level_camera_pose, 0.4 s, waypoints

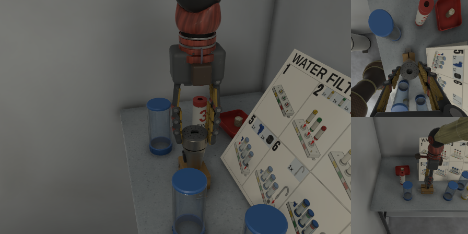R 34 345 497, 0 100 1, 99 0 15, 52. Camera 474, -1 53 85, 100 1 0
R509586374500600501599500515052

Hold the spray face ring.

R509586374500600501587500451043
